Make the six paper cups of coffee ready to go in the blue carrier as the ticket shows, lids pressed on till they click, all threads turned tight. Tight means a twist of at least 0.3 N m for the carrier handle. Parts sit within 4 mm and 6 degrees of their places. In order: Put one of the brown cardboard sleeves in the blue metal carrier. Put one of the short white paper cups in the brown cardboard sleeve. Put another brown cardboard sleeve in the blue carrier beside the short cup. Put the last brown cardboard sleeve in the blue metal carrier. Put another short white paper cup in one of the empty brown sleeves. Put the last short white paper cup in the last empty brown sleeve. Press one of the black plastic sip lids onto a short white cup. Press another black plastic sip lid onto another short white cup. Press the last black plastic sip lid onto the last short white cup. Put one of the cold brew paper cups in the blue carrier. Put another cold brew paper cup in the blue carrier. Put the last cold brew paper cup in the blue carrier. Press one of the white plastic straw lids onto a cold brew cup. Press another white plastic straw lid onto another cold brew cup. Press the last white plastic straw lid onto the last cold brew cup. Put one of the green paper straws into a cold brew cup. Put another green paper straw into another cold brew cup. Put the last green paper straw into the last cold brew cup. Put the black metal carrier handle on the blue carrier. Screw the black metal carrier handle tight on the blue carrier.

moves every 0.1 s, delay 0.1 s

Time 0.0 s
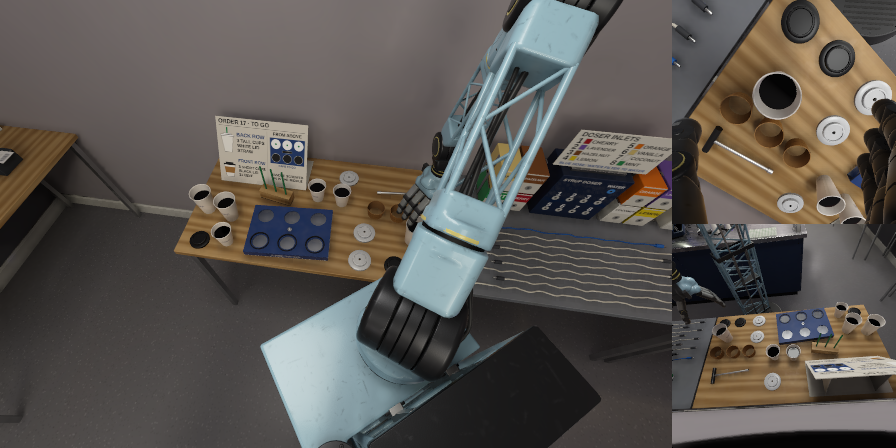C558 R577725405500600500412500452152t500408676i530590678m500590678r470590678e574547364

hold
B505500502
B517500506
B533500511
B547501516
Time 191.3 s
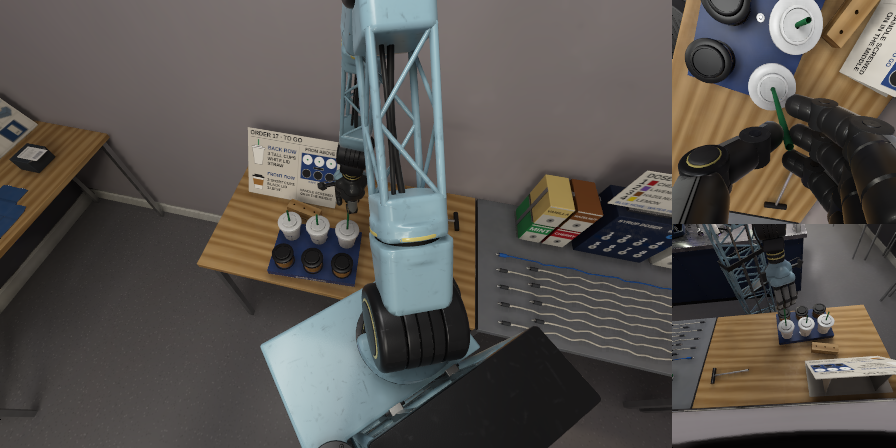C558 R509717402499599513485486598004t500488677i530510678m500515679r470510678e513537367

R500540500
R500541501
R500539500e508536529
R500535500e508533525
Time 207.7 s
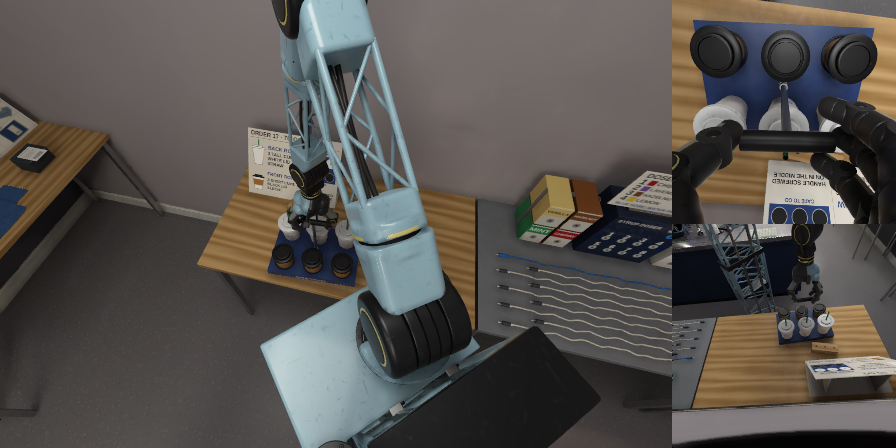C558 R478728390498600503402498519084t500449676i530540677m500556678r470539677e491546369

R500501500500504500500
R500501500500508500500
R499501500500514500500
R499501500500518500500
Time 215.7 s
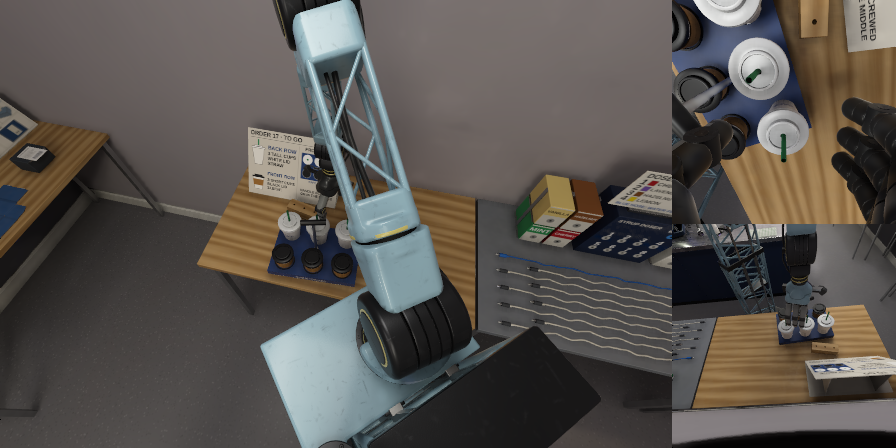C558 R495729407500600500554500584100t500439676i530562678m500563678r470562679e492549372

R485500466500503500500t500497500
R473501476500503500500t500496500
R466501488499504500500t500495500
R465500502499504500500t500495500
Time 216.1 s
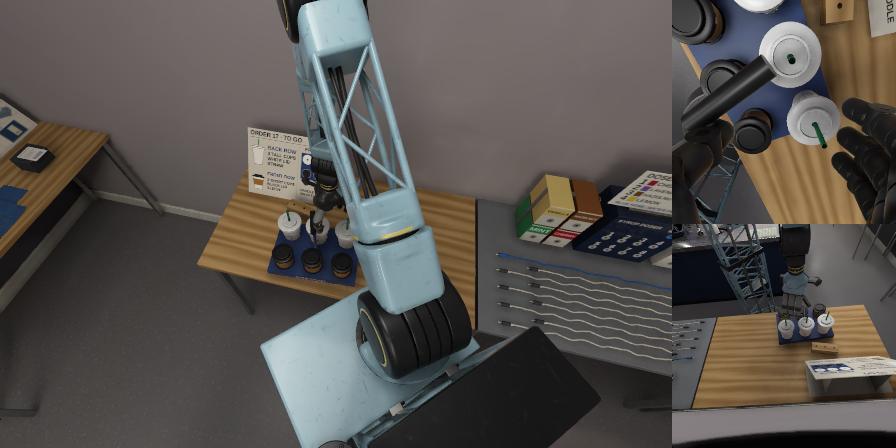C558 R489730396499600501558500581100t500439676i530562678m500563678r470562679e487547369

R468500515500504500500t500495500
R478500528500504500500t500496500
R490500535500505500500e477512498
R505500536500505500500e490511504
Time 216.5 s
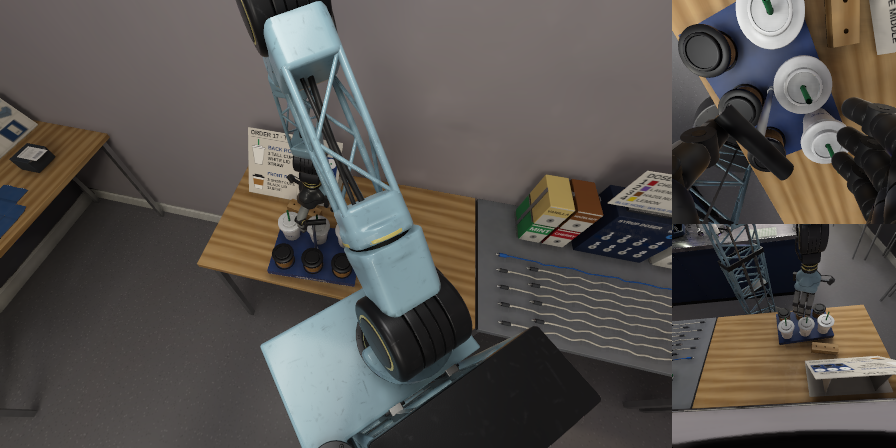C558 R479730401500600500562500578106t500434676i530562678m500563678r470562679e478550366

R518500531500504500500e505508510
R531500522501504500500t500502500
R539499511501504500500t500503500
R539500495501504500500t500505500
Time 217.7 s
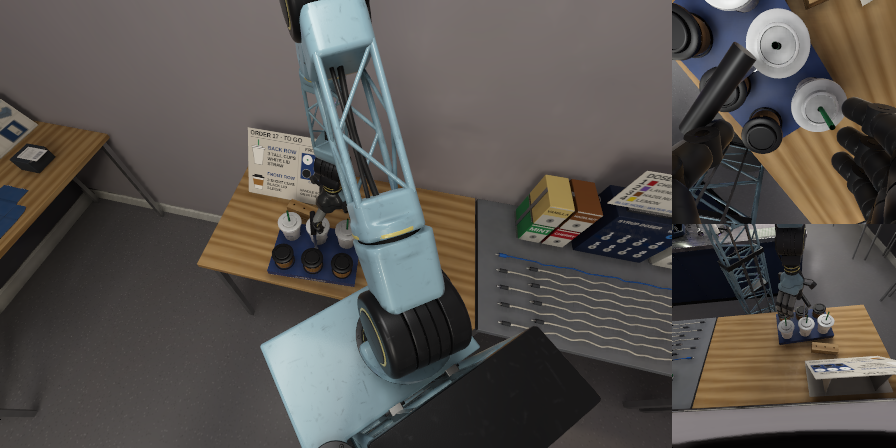C558 R494730394500600501575500566100t500439676i530562678m500563678r470562679e491547370

R482500499500502500500t500495500
R486500498
R484500492t500496500
R482500491
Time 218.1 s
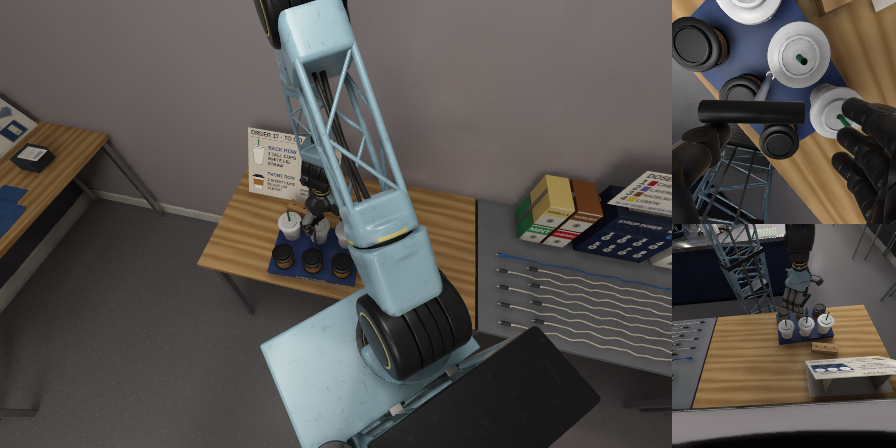C558 R485730392500600500577500564104t500436676i530562678m500563678r470562679e482547366

R481500496
R485500503t500500499
R489500508t500501500
R493500507
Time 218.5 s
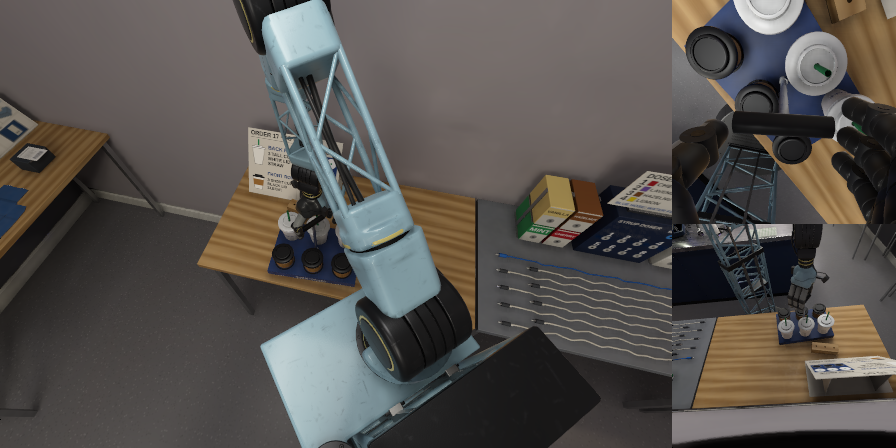C558 R479730391500600500577500564106t500434676i530562678m500563678r470562679e478548364

hold
Rt500501500
hold
hold
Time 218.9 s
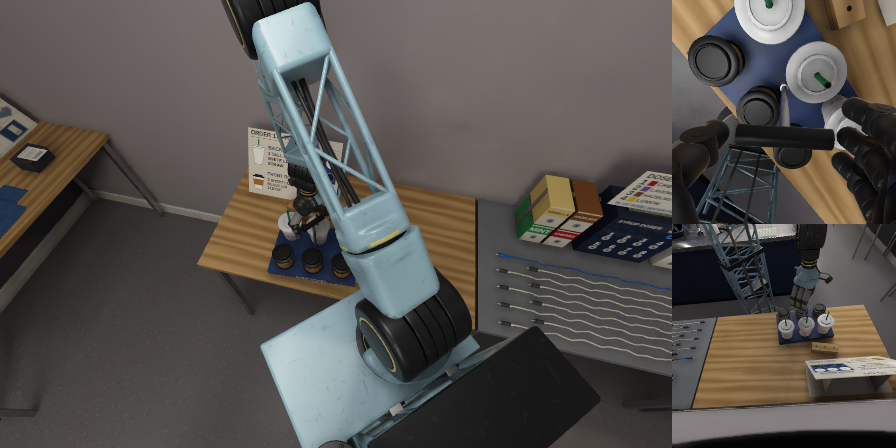C558 R477730392500600500577500564105t500435676i530562678m500563678r470562679e475548364

R501500500500498500500t500502500i500499500m500499500r500499500
R501500500500496500500t500505500i500495500m500495500r500496500
R501500500500496500500t500509500i500492500m500492500r500492500
Rt500511500i500490500m500489500r500490500
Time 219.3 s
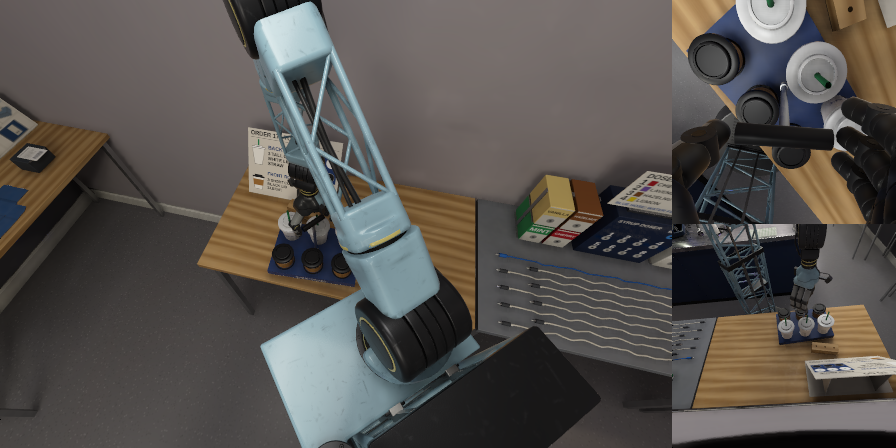C558 R477730392500600500575500566099t500438676i530559678m500560678r470560678e476548364

Rt500509500i500489500m500489500r500489500
Rt500506500i500489500m500488500r500489500
Rt500494500i500495500m500500499r500495500
Rt500504500m500496499
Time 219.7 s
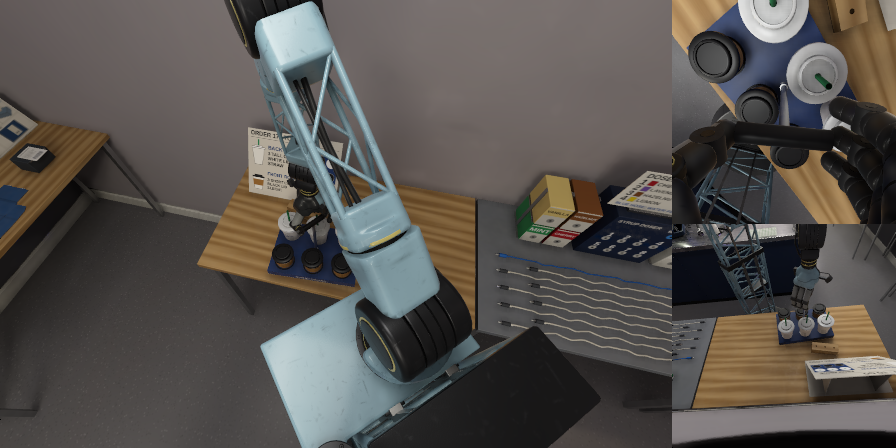C558 R478730392500600500574500567086t500444676i530548678m500554678r470549678e476548364

Rt500516499i500496499m500491499r500496499
R500500500500501500500t500525497i500491498m500486499r500491498
R501499500500504500500t500522498
R501499501500508500500t500526496i500488498m500477498r500488498
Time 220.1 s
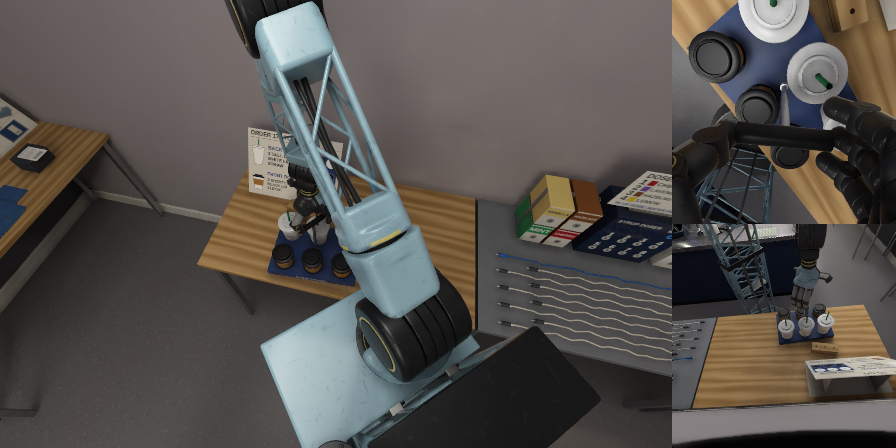C558 R477730392500600500575500566084t500447676i530541677m500555678r470542677e476548364

R502499501500513500500t500526496i500490499m500474498r500490499
R502499501500516500500t500526496
R502499501500518500500
R502499501500519500500
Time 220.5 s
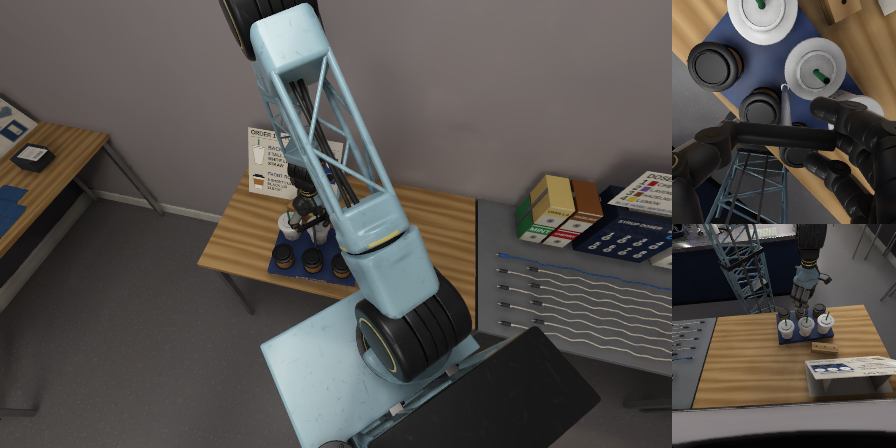C558 R477730392500600500584500555084t500448676i530531676m500555678r470532676e474549363

R502499501500519500500m500473497
R502499501500519500500
R503499501500519500500
R503499501500519500500
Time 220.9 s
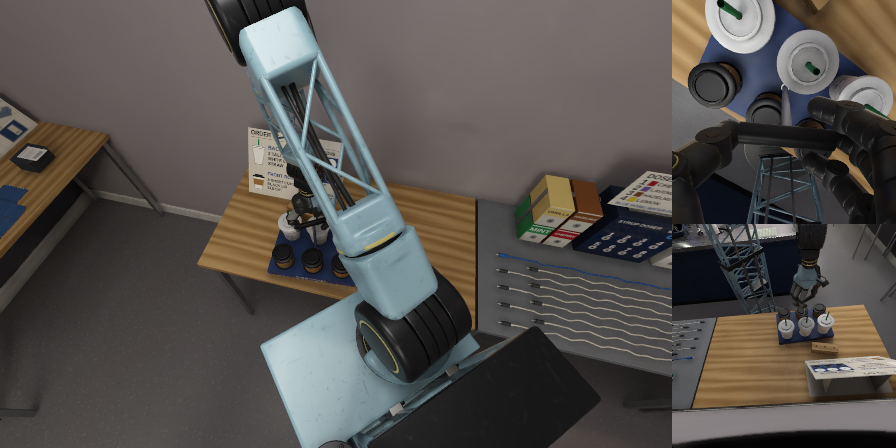C558 R477730392500600500595500532084t500448676i530530676m500556678r470530676e470549361

R503499501500519500500
R503499501500519500500
R503499500500520500500
R503499500500520500500
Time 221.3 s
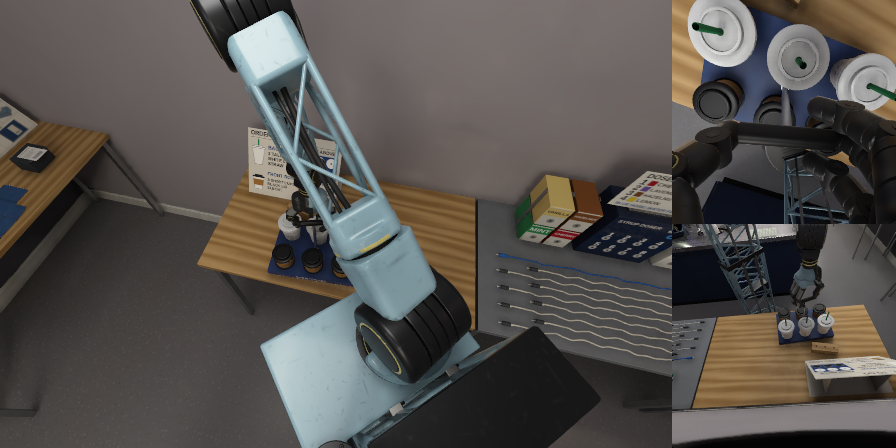C558 R477730392500600500600500507084t500448676i530530676m500555678r470530676e467550359

R503499500500520500500
R503499500500520500500
R503499500500517500500
R503499501501513500500
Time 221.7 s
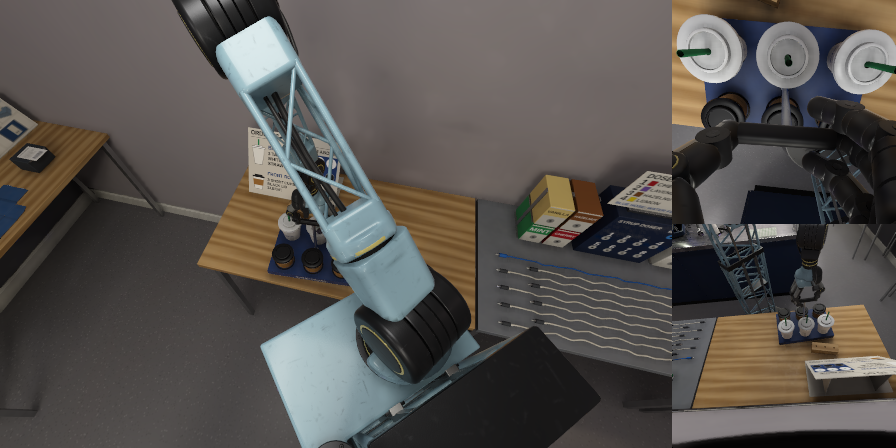C558 R477730392500600500598500479084t500449676i530530676m500556678r470530676e462551357

R503499501501509500500
hold
hold
hold
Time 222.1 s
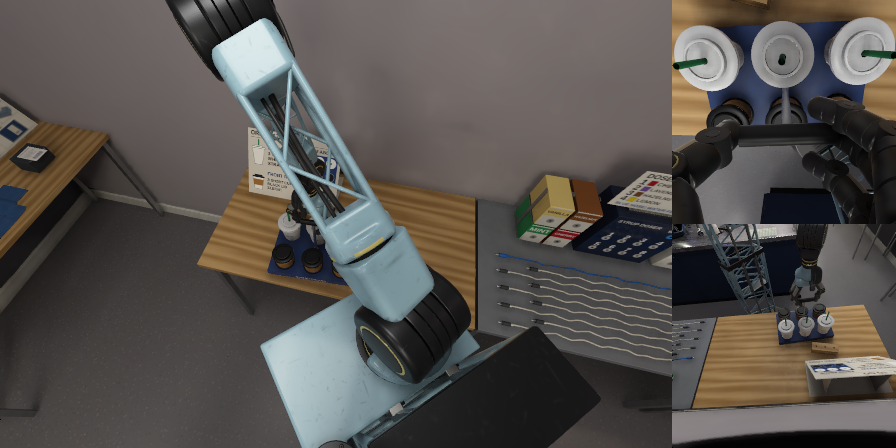C558 R477730392500600500596500473084t500449676i530530676m500556678r470530676e462551357

R503499501500502500500t500513499m500486500
R503499501500501500500t500499500m500499500
R503500501500500500500i500501500m500501500r500501500
R503500501500499501500
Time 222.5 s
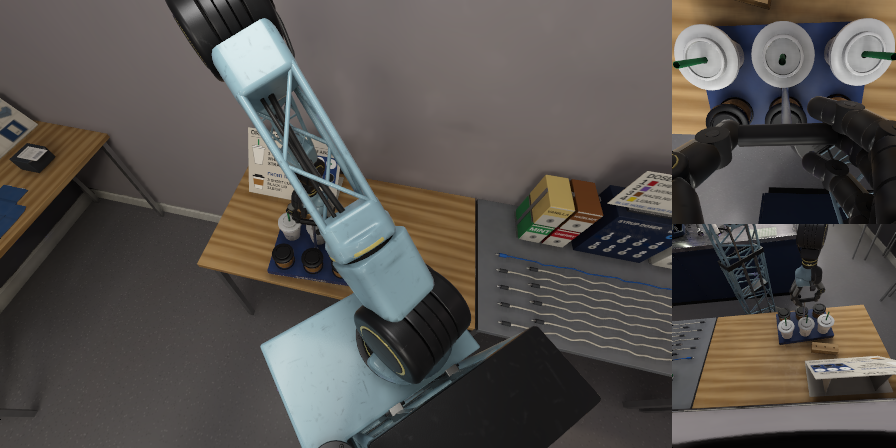C558 R477730392501600500597500474086t500446676i530530676m500556678r470530676e462551357

Rt500501500i500502500m500501500r500502500
Rt500501500i500502500m500502500r500502500
Rt500497500i500506500m500505500r500506500
Rt500498500i500505500m500504500r500505500
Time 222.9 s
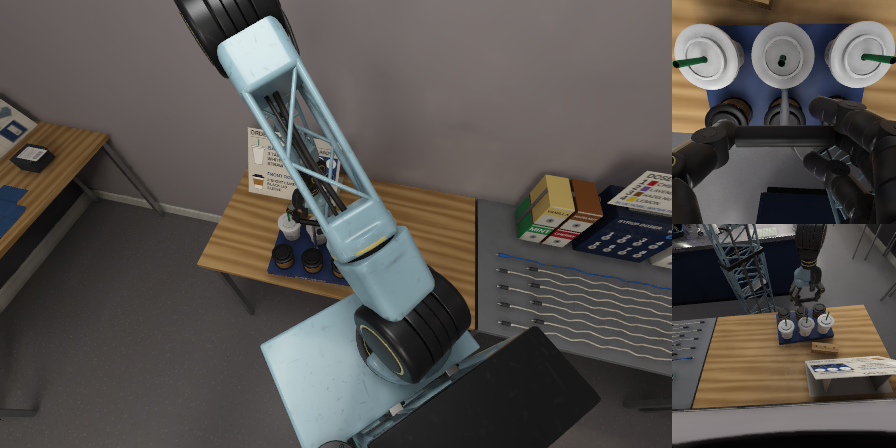C558 R477730392500600500597500476090t500444676i530532676m500558678r470532676e464551358

Rt500494500i500512501m500506500r500512501
Rt500491500i500518502m500507500r500517502
Ri500519502r500519502
Rt500497500i500514501m500502500
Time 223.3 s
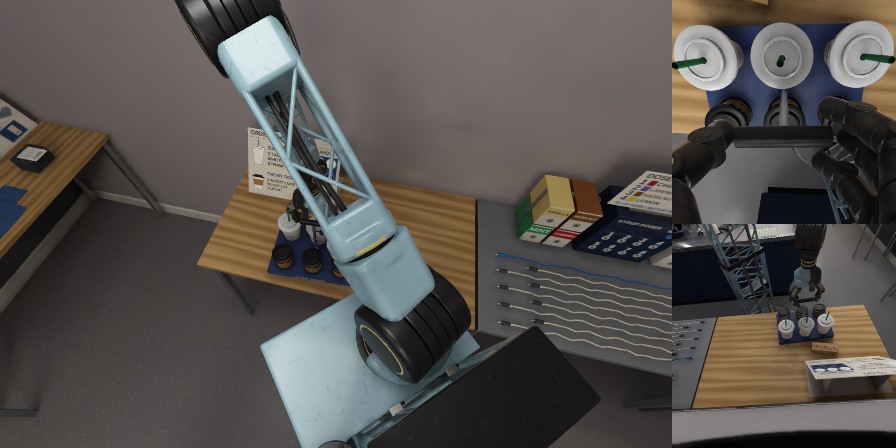C558 R478730392500600500597500475104t500438676i530547678m500565678r470547678e464551358

Rt500501500m500499500r500507500
R500497500t500499500i500507500m500502500r500506500
R500491500t500495500i500508500m500506500r500508500
R500482500i500508500r500508500
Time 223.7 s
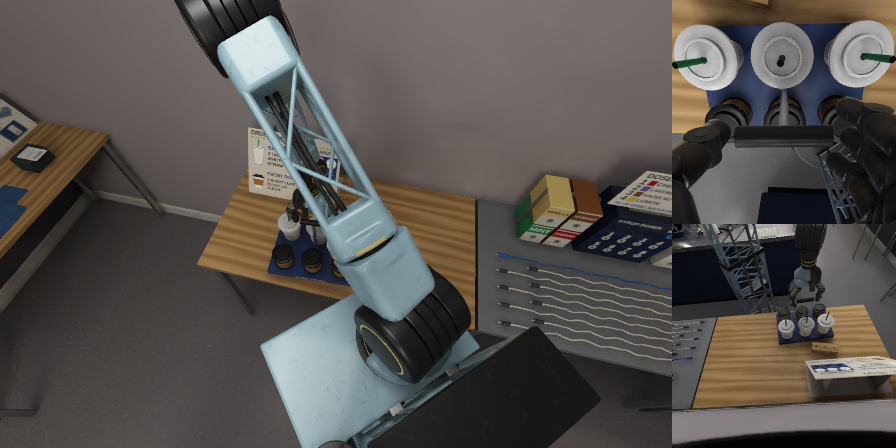C558 R478729392500600500597500475107t500436676i530559678m500567678r470558678e463550357

R500473500t500496500e489484474
R500467499t500499500m500500499e489481469
R500465499m500498500e492479468
R500469500i500501500r500501500e496482474
